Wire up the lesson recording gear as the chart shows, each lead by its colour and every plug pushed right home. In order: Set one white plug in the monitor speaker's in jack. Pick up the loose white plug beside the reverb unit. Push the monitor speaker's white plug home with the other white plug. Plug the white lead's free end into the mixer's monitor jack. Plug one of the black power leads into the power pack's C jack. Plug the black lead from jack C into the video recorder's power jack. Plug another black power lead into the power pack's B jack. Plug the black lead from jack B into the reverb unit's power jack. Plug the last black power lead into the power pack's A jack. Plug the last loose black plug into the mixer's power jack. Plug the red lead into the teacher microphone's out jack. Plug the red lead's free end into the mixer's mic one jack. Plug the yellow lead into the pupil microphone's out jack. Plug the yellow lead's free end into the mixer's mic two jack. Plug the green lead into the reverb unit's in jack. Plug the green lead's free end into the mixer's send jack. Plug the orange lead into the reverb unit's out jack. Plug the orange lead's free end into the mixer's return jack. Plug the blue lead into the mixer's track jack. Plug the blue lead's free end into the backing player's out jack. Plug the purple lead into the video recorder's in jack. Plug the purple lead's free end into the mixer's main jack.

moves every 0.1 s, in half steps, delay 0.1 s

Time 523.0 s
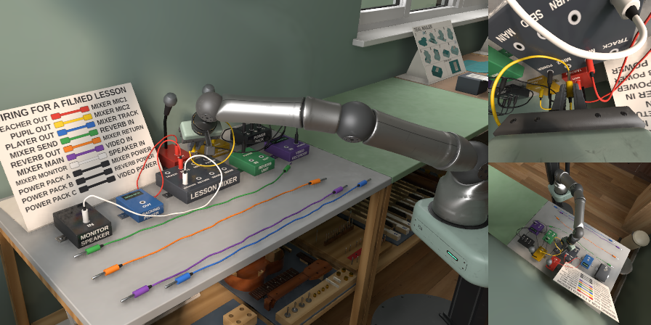C526 R466649582475576560408500461013e569604526

hold
R496502498
R492506494
R492512494
R496512498
R500510500
R502504500
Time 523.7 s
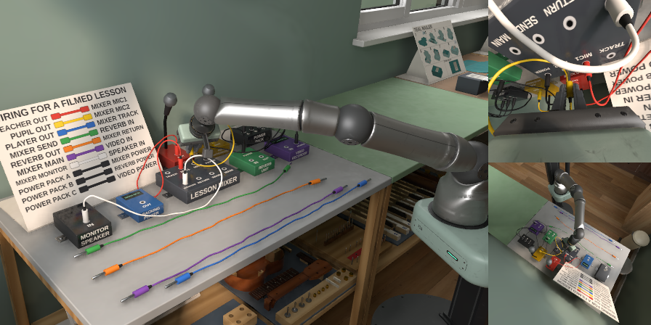C526 R465651581475576560408500461013e568607527

R508500504
R514500509
R520500509
R522500509
R521500511
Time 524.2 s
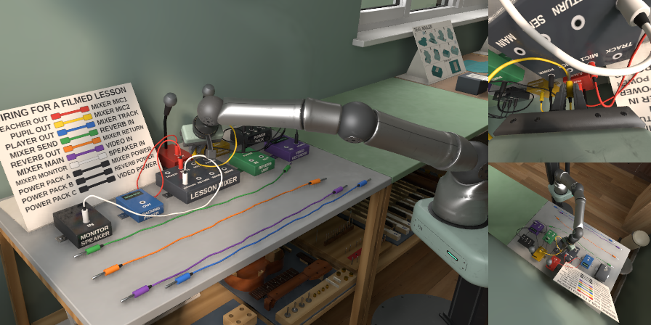C526 R468652583475576560408500461013e570602523

R518498509
hold
R500496500
R488494493
R481496489
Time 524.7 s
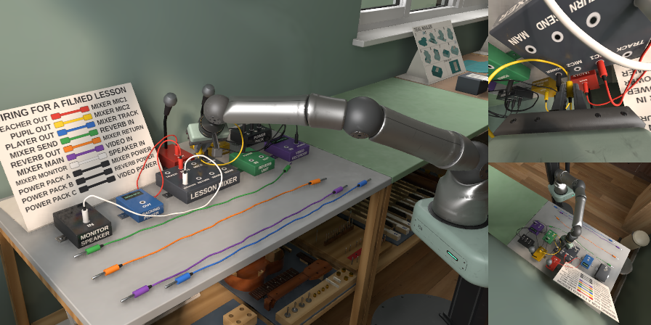C526 R470651584475576560408500461013e571601523

R478500491
R484500493
R492500496
hold
hold
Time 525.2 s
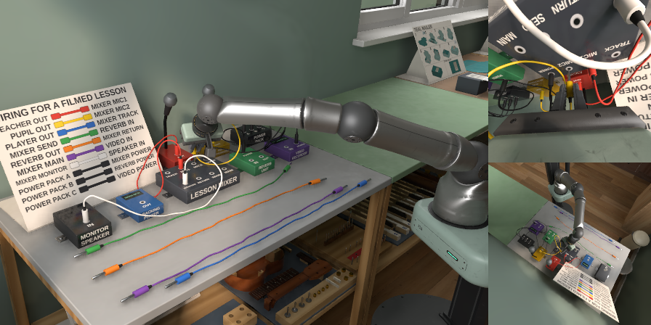C526 R466651582475576560408500461013e569604525

hold
hold
hold
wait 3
R500504502
R498508502
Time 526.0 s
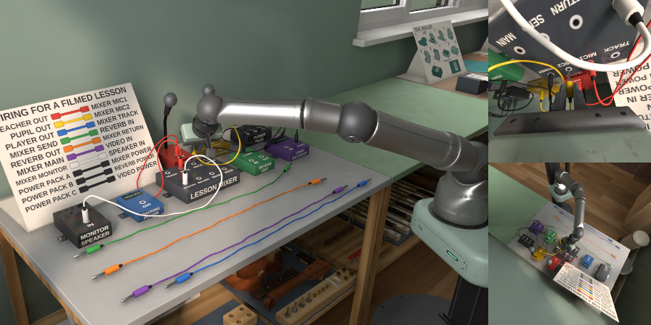C526 R466651582475576560408500461013e569604525

R498510500
R500510500
R500510500
R500512500
R500512500
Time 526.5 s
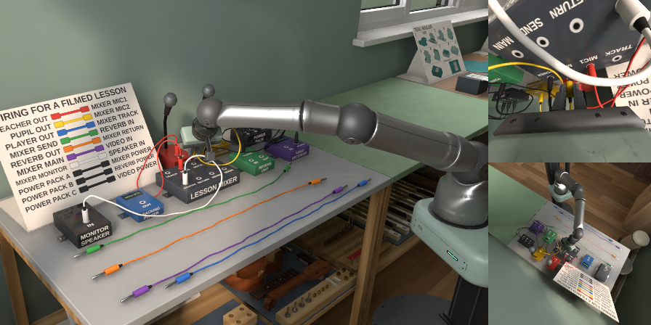C526 R466654582475576560408500461013e569606525

R500510500
R500514500
R500516500
R500518500
R500516502
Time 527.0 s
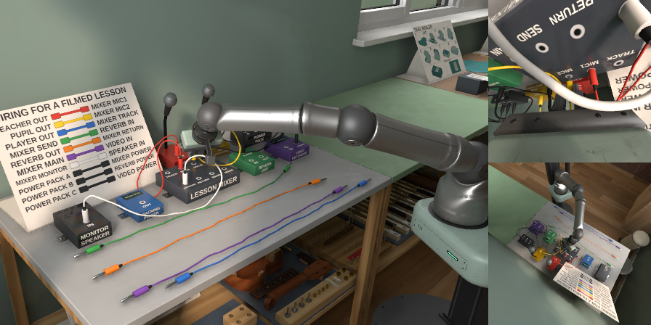C526 R466656582475576560408500461013e569606524

R500518502
R500522502
R500526502
R500530502
R500526502
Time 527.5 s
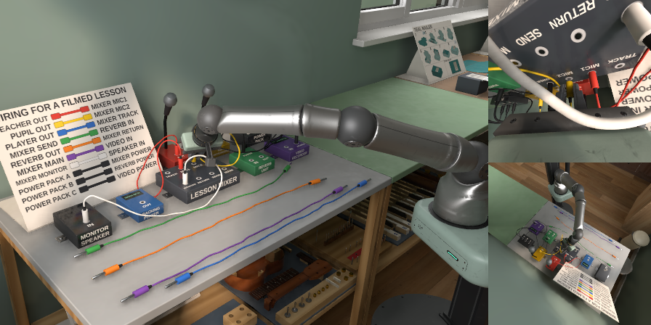C526 R466658582474575560408500461013e568607523

R500524502
R500524502
R500530502
R500534502
R500536502
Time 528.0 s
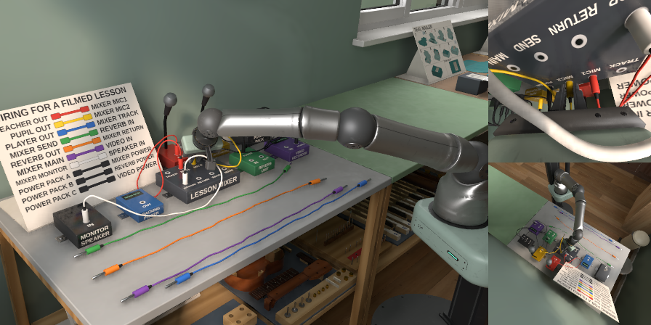C526 R466659582473575561408499461013e568607523

R498504500498500498500
hold
hold
hold
hold
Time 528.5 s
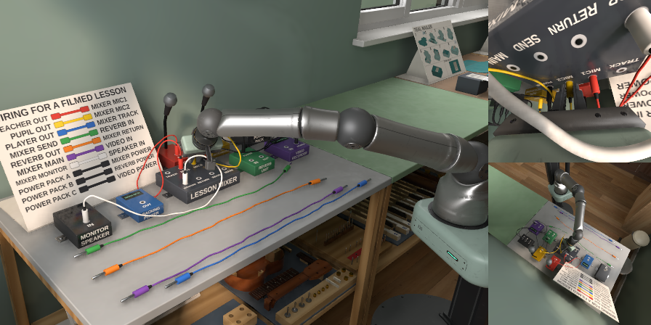C526 R466659582474575561408500461013e568607523

hold
R500504500498500500511
hold
R500502502498500500500
hold
R500498498
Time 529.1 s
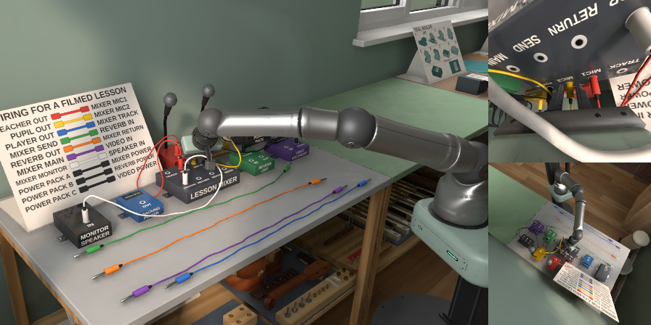C526 R466660582474576560408500461024e568607524

R502492492
R507480486
R509464478
R511452473
R509454476
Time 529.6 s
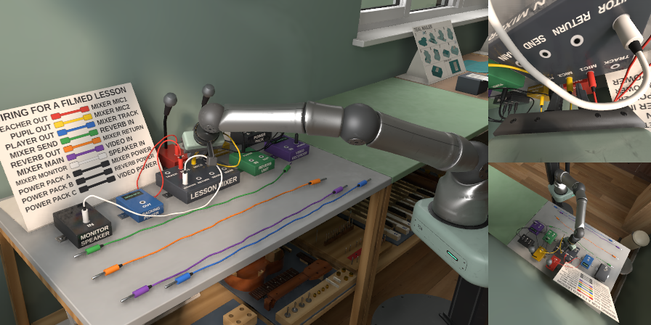C526 R468652577474576560408500461024e571602520

R507464484
R504482492
R502494498
hold
hold
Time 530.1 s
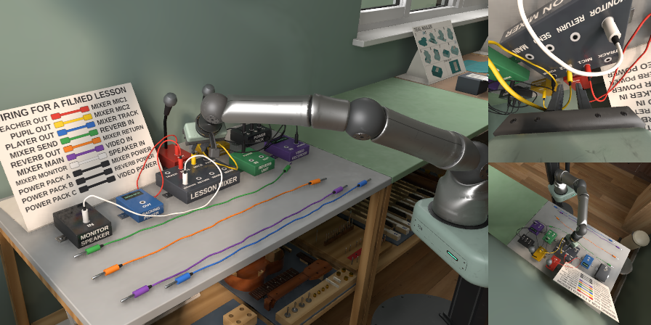C526 R469647575474576560408500461024e572600519

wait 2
R500494500
R500486500500500498500
R500474500500496496500
R500466500498492492500
R504458498499486484500
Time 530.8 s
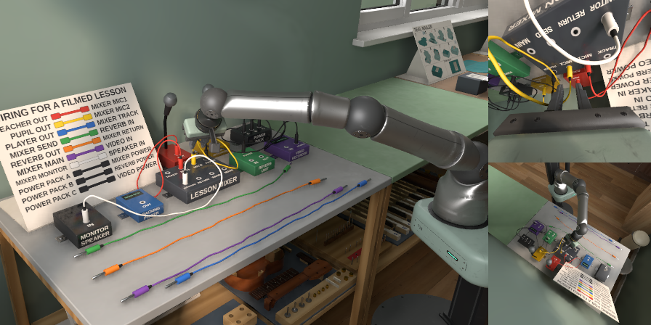C526 R469642575475577559409502458024e572598522

R508460500499480478500
R512462501499476474500
R520464501499476472500
R528470501499476472500
R534476502499476472500
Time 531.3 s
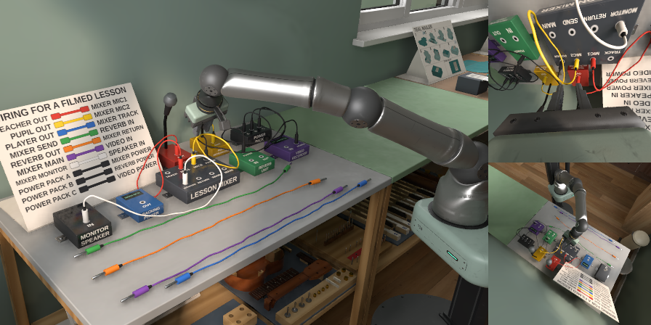C526 R474632575482582554424523440024e573595529

R538484502499474472500
R542490502499474472500
R546494504499476474500
R546498504499476474500
R546500504499476472500
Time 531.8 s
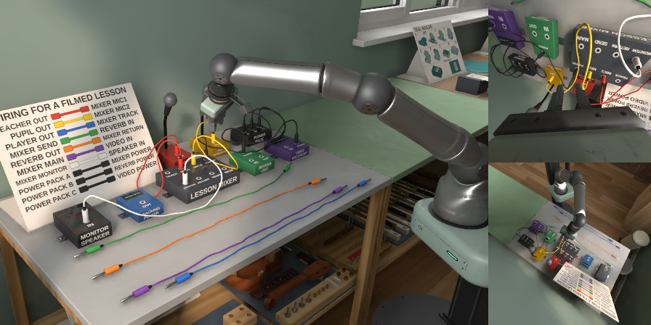C526 R485629577491586551449540424024e579585527

R546500504499476472500
R548500505499476472500
R548500505499476472500
R546502504499476472500
R546500504499474472500
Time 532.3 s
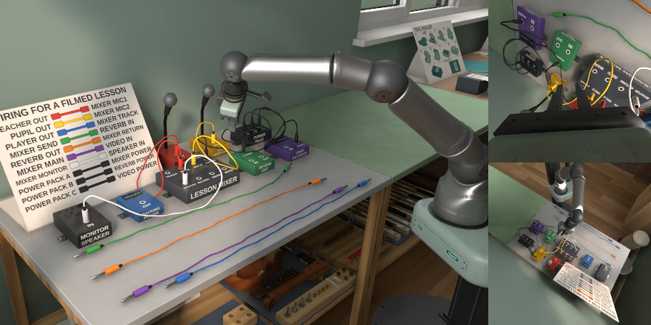C526 R498629578502587550480549415024e585578526

R546498504501474472500
R546500506501476472500
R546500506499476472500e518482491
R546502506499476472500
R546504504499476472500
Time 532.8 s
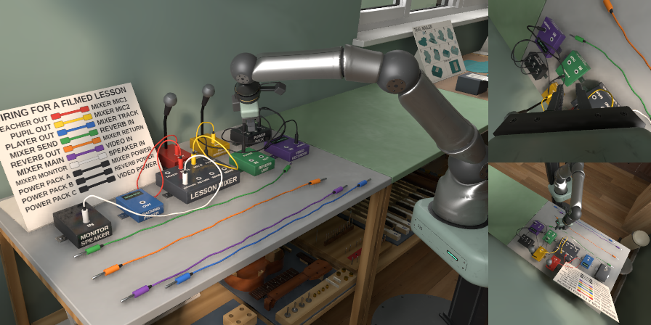C526 R511629580513584552515550415024e590572525

R546506506499476472500
R544508506499476472500
R542512504499476472500
R540518506499476472500
R538522506499474472500
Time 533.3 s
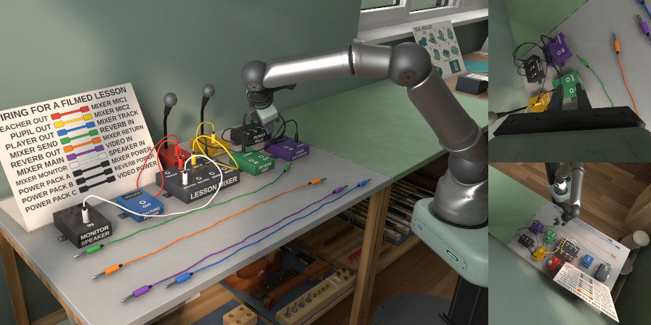C526 R523633581522580556547542422024e595567524

R534526506499474474500
R532528504499476474500
R528532503499476472500
R522536503499476472500
R518538503501476472500
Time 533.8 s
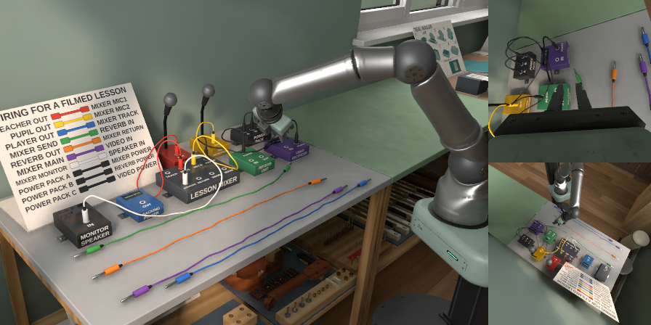C526 R531641583528574562573525437024e596567523

R514540503501476472500
R508540502499474474500
R506540504499476474500
R504542502499480476500
R502542500499484482500
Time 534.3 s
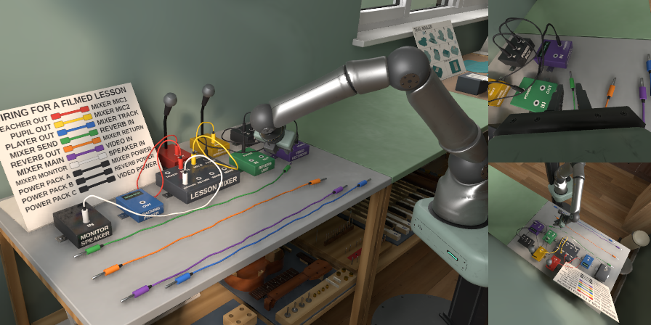C526 R534652584531566569589505455024e592571521

R500540500501490490500
R500538500500496496500
R500530500
R500518500
R500508500
